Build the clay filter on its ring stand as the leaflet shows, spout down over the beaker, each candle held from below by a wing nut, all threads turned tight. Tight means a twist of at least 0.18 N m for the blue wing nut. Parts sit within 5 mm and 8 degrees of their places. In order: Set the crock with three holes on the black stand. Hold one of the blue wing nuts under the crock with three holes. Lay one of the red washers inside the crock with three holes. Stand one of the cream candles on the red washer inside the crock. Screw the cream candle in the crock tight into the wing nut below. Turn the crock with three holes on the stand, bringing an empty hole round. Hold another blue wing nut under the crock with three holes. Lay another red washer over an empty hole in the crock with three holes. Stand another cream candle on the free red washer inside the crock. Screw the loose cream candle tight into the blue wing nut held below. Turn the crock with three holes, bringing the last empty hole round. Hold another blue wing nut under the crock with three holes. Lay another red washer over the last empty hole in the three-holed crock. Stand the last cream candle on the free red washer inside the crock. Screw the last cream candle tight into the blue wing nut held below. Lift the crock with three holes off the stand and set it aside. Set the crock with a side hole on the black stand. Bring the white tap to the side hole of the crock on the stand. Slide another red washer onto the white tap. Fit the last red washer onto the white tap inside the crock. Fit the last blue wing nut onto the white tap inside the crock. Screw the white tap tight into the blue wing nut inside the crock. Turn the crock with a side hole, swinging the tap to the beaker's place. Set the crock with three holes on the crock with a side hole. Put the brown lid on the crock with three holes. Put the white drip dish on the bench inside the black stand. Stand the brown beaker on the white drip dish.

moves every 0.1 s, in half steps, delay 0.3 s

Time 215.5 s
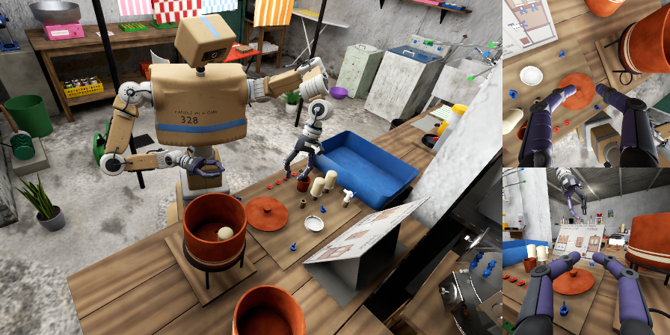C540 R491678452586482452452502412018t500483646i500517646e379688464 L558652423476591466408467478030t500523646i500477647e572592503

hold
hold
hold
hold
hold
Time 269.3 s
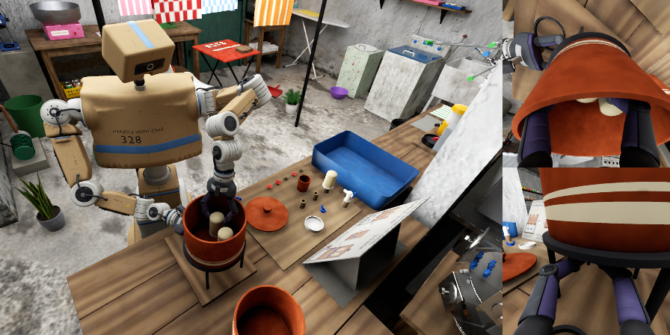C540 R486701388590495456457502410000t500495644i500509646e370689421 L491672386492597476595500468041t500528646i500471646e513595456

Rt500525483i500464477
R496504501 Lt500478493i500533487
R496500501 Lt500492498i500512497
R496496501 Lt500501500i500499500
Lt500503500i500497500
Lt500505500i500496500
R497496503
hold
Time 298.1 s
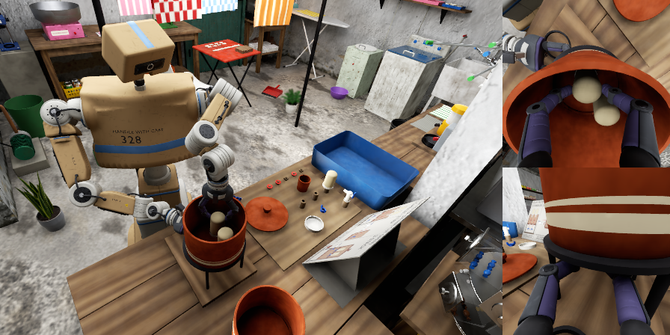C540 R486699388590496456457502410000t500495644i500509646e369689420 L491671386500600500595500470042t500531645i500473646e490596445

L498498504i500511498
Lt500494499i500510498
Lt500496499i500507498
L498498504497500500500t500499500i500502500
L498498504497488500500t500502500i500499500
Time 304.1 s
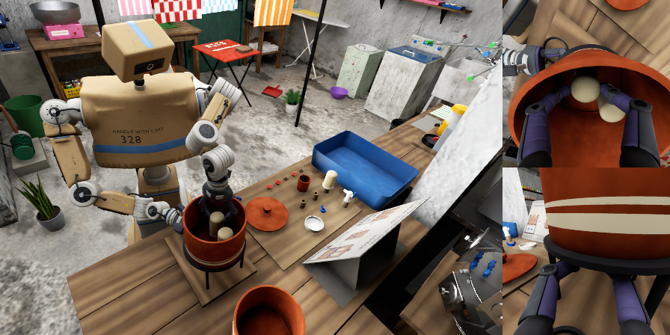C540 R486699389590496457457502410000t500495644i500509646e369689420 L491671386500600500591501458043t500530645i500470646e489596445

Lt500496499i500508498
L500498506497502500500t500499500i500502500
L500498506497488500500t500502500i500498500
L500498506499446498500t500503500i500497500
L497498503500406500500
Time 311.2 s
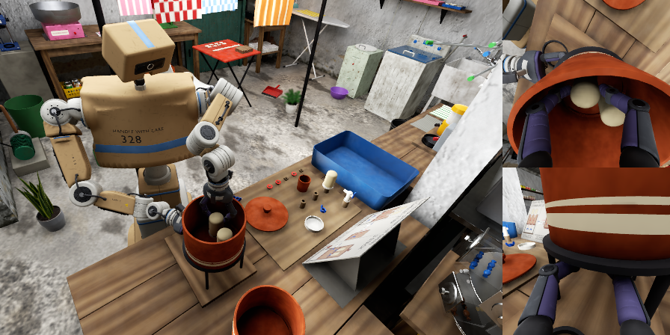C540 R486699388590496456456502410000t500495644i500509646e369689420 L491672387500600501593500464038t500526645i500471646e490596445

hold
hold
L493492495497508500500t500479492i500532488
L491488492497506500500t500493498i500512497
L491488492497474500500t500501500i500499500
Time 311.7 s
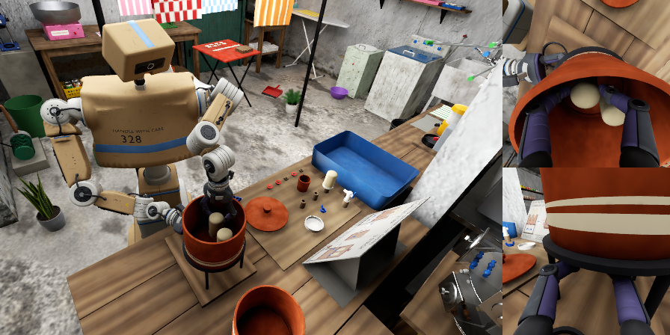C540 R486699388590496456456502410000t500495644i500509646e369689420 L491672387500600501593500463038t500526645i500471646e491596445

L492490494497434500500t500503500i500497500
L495496497500406500500t500503500i500497500
L498502501500406500500
L498502504500436500500
Li500501500
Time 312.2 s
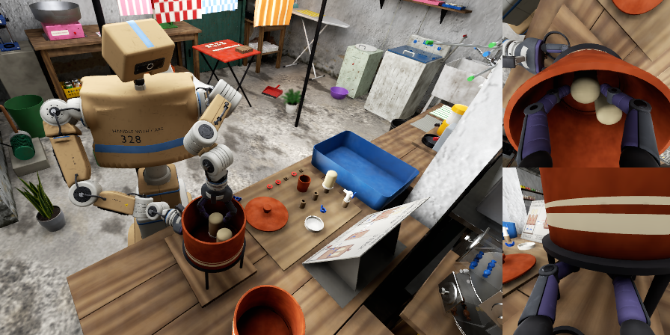C540 R486699388590496456456502410000t500495644i500509646e369689420 L490671385500600500600500508047t500530646i500467646e489598443

L498498507500496500500t500501500
hold
hold
hold
hold
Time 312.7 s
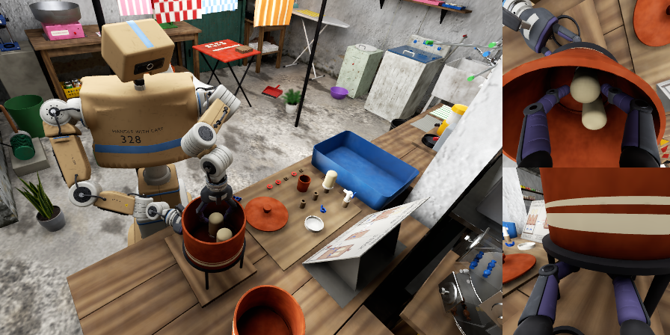C540 R486699388590496456456502410000t500495644i500509646e369689420 L490671385500600499596500527048t500531646i500467646e489600442

hold
L501500507
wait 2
L500498506i500502500
hold
Rt500524484 L501498507500498500500t500496500i500501500e500498503
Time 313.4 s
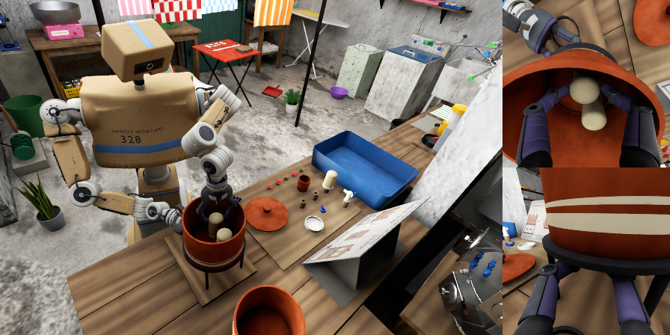C540 R486699388590496456456502410000t500495644i500509646e369689420 L491672386500600500596500527048t500532646i500467646e489600442

L502498509500496500500i500499500e504496505
L503498510500498500500t500496500e501496502
L502500509500506500500t500501500i500501500
L501502507500512500500t500491498i500518496
L502500506498514501500t500480493i500534489
L501498504498514501500t500472488i500544481
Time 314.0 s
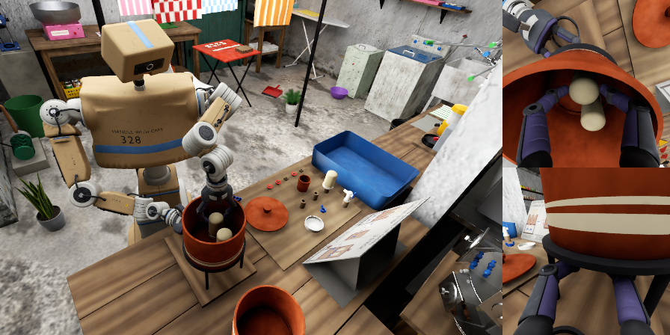C540 R486699388590496456456502410000t500495644i500509646e369689420 L491672386501600500597499526046t500528646i500465647e490598443

L501498504498514501500t500474489
L501498504500514500500t500474489i500544481
L501498504500516500500
L500498503500516500500
L500498503500516500500i500544481
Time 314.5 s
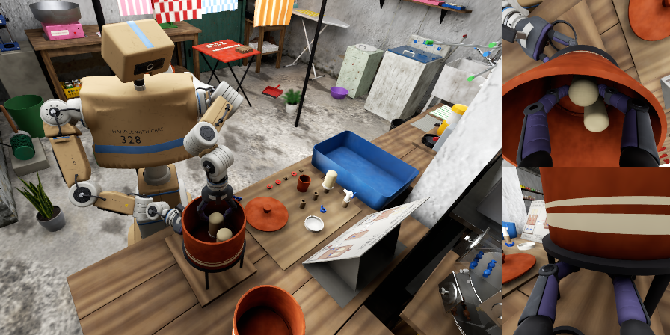C540 R486699388590496456456502410000t500495644i500509646e369689420 L491672387500600500599500514040t500524645i500468646e491598444

L500496503499518498500
L500498503499518498500
L501498502500518500500
L500496500500518500500
L499496498497518500500
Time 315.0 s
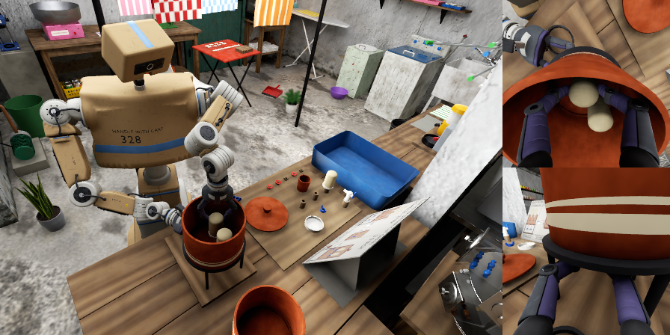C540 R486699388590496456456502410000t500495644i500509646e369689420 L491672387500600500600500503039t500524645i500469646e491597444

L499496498497518500500
L499496498499516498500
L497496497499516498500
L497496497497518500500
L499496496498520501500
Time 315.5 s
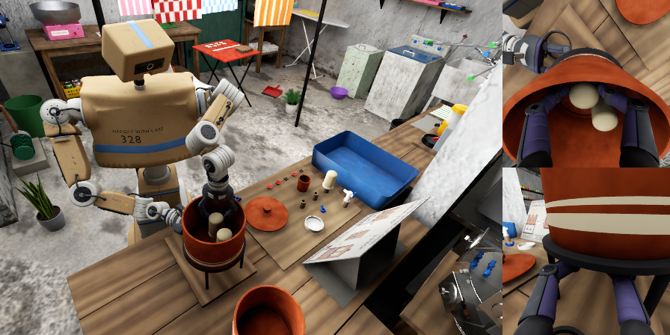C540 R486699388590496456456502410000t500495644i500509646e369689420 L491672387500600501599500489037t500524645i500470646e491596445

L498496494500520500500
L496496493499518498500
L495496494497518500500e496508495
L495496494497518500500e498510494
L495496491497518500500t500475489i500539482
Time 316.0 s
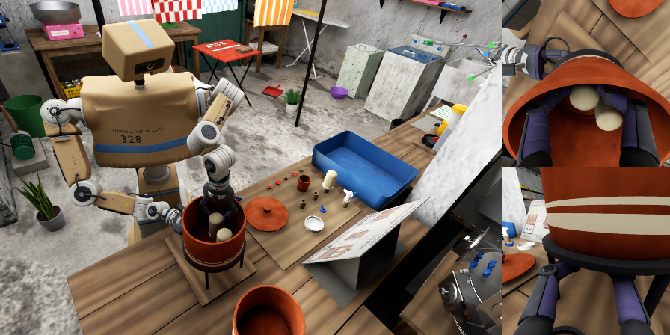C540 R486699388590496456456502410000t500495644i500509646e369689420 L492672388500600501597500476035t500523644i500472646e491596445

L494496492497518500500
L494496492497516500500
hold
hold
L496498501500500500500t500478490i500537483
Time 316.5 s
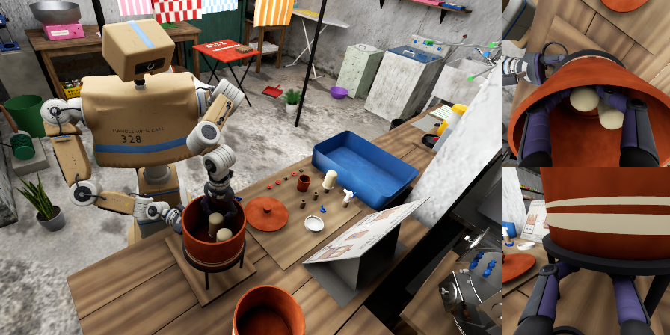C540 R486699388590496456456502410000t500495644i500509646e369689420 L492672388500600501593500464032t500521644i500473646e491596445

hold
Rt500523485i500463474
L496496498
L497496503500500500500
hold
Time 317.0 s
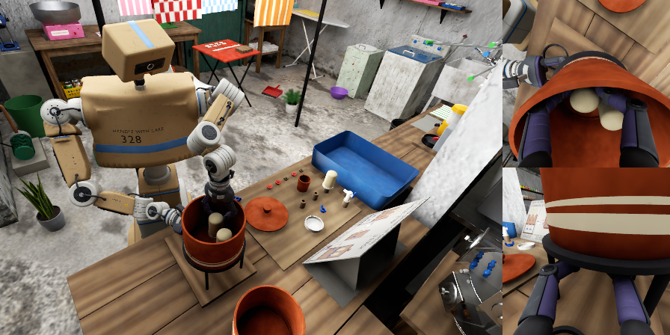C540 R486699388590496456456502410000t500495644i500509646e369689420 L492672389500600502594501465031t500521644i500474645e491596445

L497498503
hold
L498498504500500500500
hold
hold
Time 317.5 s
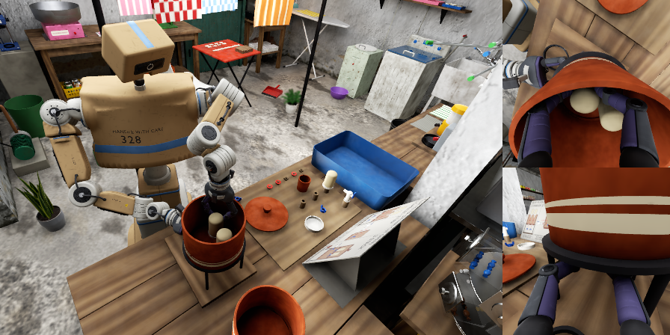C540 R486699388590496456456502410000t500495644i500509646e369689420 L492672389500600503594501465029t500520644i500475645e492596445

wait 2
Lt500488496i500520493
Lt500499500i500502500
Lt500502500i500498500
Lt500504500i500496500
Lt500509501i500493500
Lt500512501i500491500
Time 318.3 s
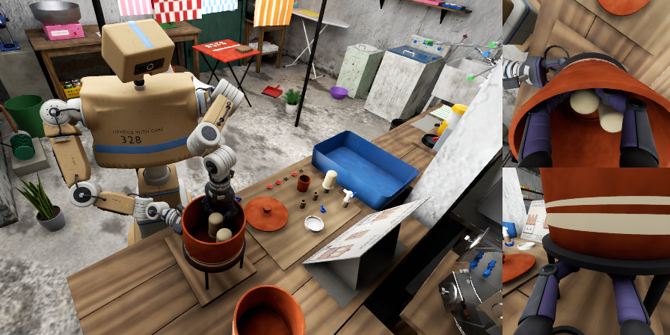C540 R486699388590496456456502410000t500495644i500509646e369689420 L492672389500600503594502466031t500521644i500474646e491596445

Lt500509501i500490500
Lt500505501i500491500
Li500491500
Lt500501501i500492500
Li500493500
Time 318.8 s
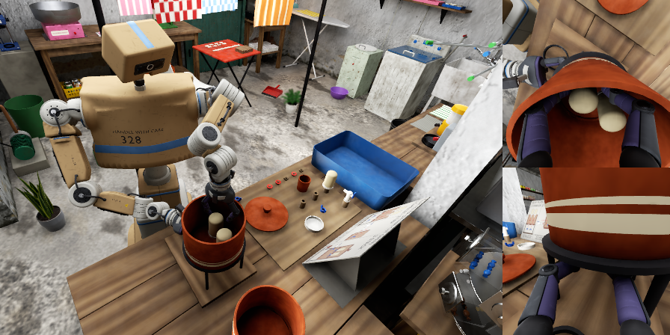C540 R486699388590496456456502410000t500495644i500509646e369689420 L493673389500600503594502466049t500533645i500468646e491596445

Li500494500
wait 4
Li500496500
hold
hold
R498496501500500500500
Li500497499
Li500498499
hold
hold
hold
Li500497500
hold
Rt500519489i500469481 L495496504
Rt500508496i500487494 L489492493496504498500
Rt500499500i500501500 L482488481493508498500
R498498504t500497500i500503500 L482488479492512499500i500499500
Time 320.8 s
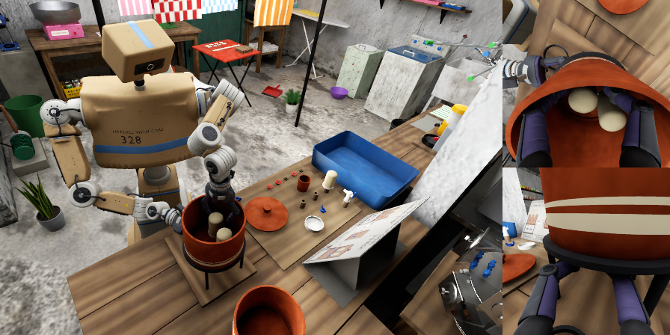C540 R485699388590496456456502410000t500495644i500509646e368689420 L493672389499600503594502466053t500534646i500465646e491596445

R500502506500498500500t500495500i500504500 L487486485492516499500i500502500
R491504511t500491501i500506500 L493466495493512498500i500503500
R476506515i500506500 L494440505t500495500i500504500
R454506523t500494501i500505500 L482424513492512494500t500489500i500512500
R438504529i500502500 L466422521484522487500i500512500
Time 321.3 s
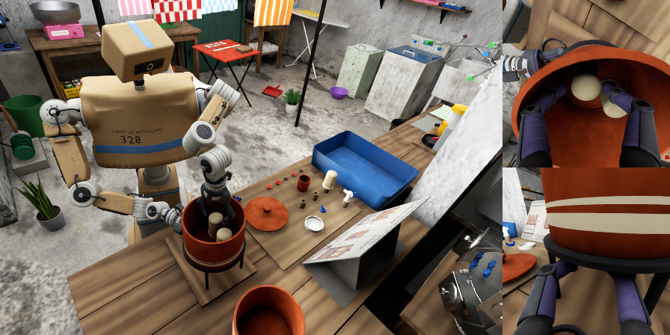C540 R485700388590496457457502410006t500490644i500513647e368689420 L489670384500600498590499457055t500534646i500463646e488595445

R423504536 L446440532476534481500t500495500
R417502541i500499500e426512499 L430460538468542477500t500498500
R415496542e426508499 L432482537466538481500t500495499i500505499
R417488538e426506502 L444498529473530486500t500499500i500501500
R427468535e433500498 L466524516488514489500
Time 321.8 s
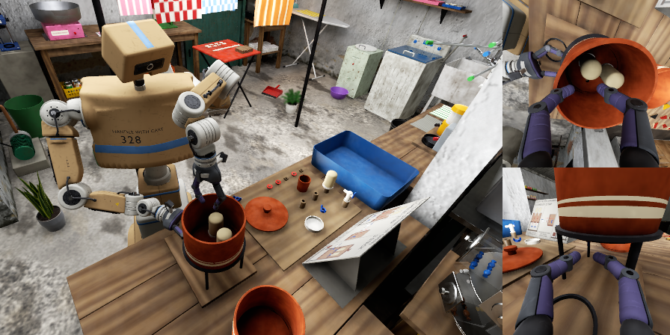C540 R471702396590496457457502410019t500483646i500518647e352693420 L481653388509598483579482442032t500524646i500476646e490581457

R436442530e442492494 L485548504502502490500
R445426525e454488492 L496564498511494488500
R452420524e462488492 L499570498514494488500
R458422522e472490492 L499566498509496492500
R463426521e478492495 L501560502
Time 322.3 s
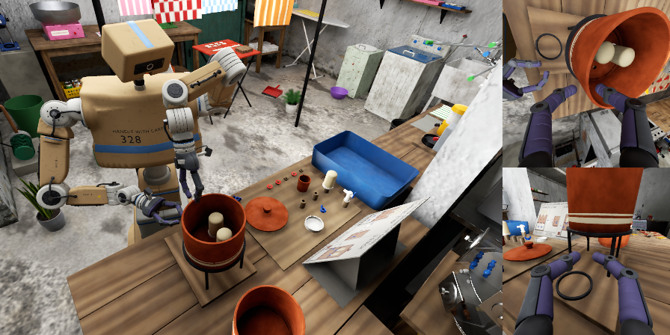C540 R452694405590497457457502410018t500483646i500517647e335693419 L471659392517593468566465433029t500523646i500478646e489581457

R478452514e487494497 L501536502
R494480508 L501512504
hold
hold
L501496502
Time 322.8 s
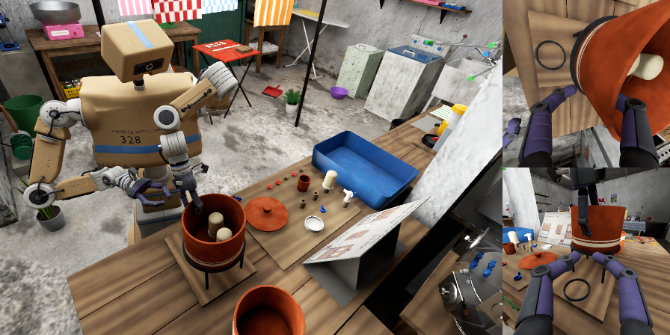C540 R443678409590496457457502410018t500483646i500517647e330691419 L471673391523594474566465433029t500523646i500478646e486587451

hold
R503498503
R504498502
R504498502
hold
hold
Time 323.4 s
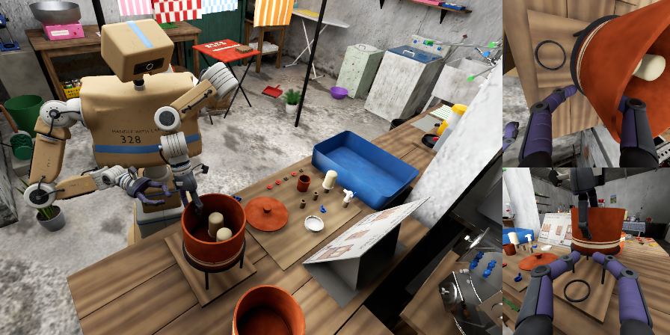C540 R443678409590496457457502410018t500483646i500517647e331691419 L471673391523594474566465433029t500523646i500478646e486587451

Lt500497500i500503500
Lt500495500i500504500
Li500504500
Lt500495500i500504500
Lt500495500i500504500
Lt500495500i500504500
Lt500495500i500504500
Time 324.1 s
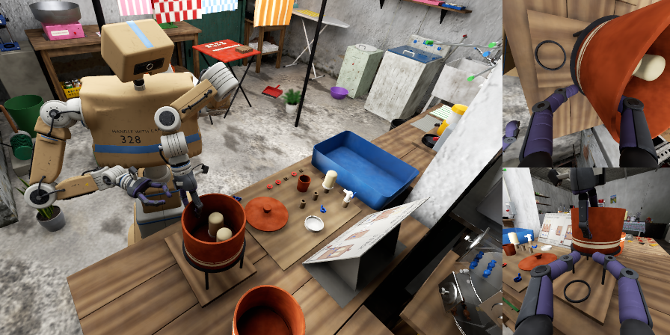C540 R443678409590496457457502410018t500483646i500517647e331691419 L472673391523594474566465433021t500518646i500481646e486587451

Lt500495500i500504500
Lt500501500i500504500
Li500504500
Li500504500
Li500504500
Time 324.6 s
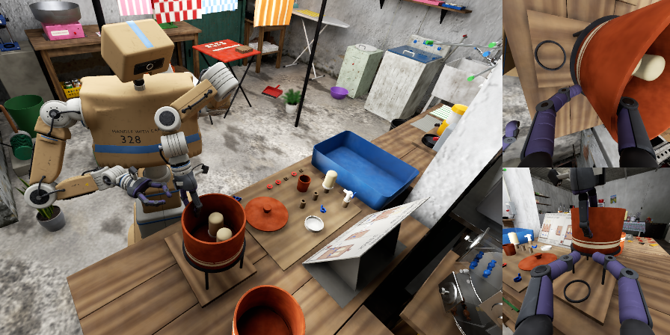C540 R443678409590496457457502410018t500483646i500517647e331691419 L472673391523594474566465433009t500513647i500487646e486587451

Li500504500
Lt500499500i500505500
Li500502500
Lt500490496i500512494
Lt500480490i500526484
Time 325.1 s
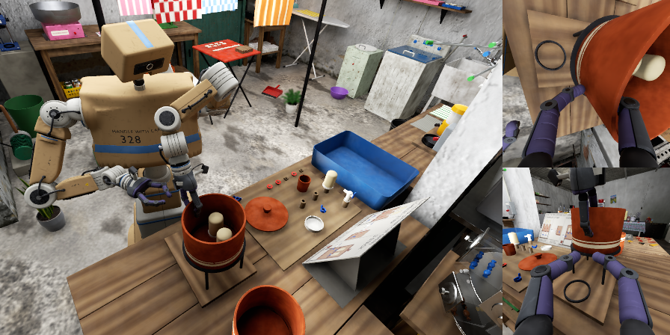C540 R443678409590496457457502410018t500483646i500517647e331691419 L471673392523594474566465433006t500515646i500493647e486587451

Lt500472484i500537473
L500496503i500535474
Li500535474
hold
L500496503499500498500
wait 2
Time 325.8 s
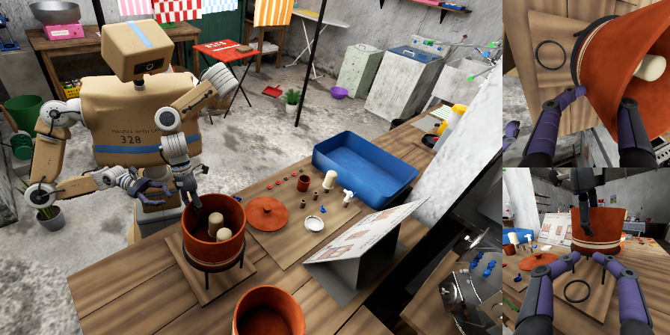C540 R443678409590496457457502410018t500483646i500517647e331691419 L472673391523594474566466433001t500512645i500494645e486587451

hold
L500494503
L501494502
hold
L501494502
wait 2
L505494506494496490500
L509494511487492482500
L509494511482494479500
L506494508478498477500
L504492505477500475500
L505488503475500474500t500476487
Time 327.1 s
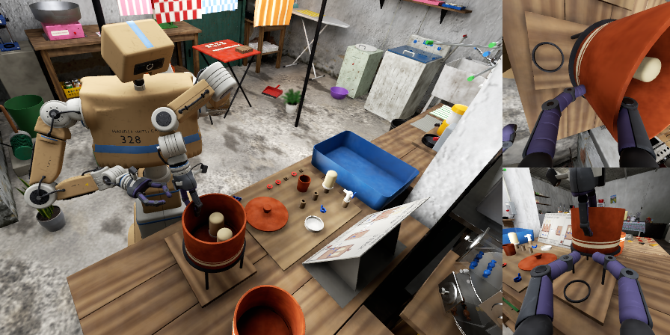C540 R443678409590496457457502410018t500483646i500517647e331691419 L472673392530591471566458437002t500511645i500493646e483586451

L507478502478500474500
L507470502482500479500
L504472502t500479488i500545470e465490511
R500496506 Lt500477486e471492509
hold
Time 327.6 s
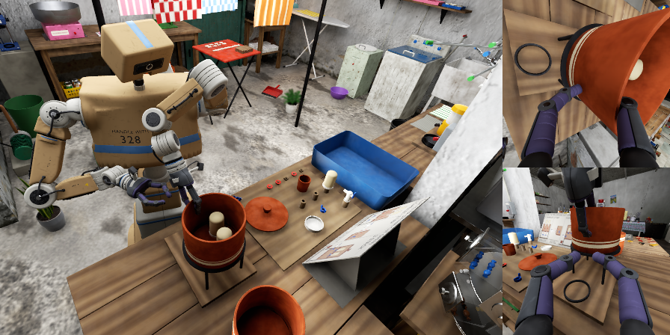C540 R443678409590496457457502410018t500483646i500517647e331692419 L473671392542582460559442443008t500509644i500485648e477585452

hold
hold
L509486516491518489500
L518488527492536491500
L530488532491548492500
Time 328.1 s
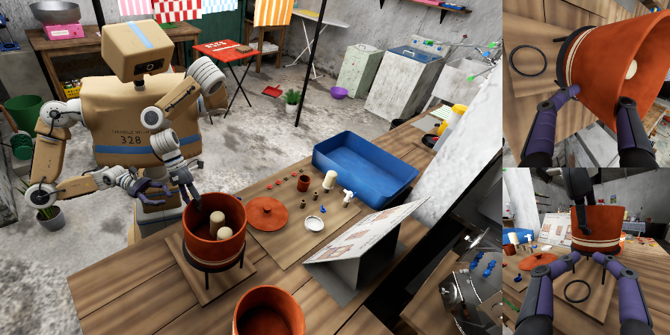C540 R443678409590496457457502410018t500483646i500517647e331692419 L474670392543580458557441444009t500509644i500483648e476584453

L536488530491552492500
L540478529491554492500
L542476525489556493500
L548480517488560495500
L552486512489564496500e653570573
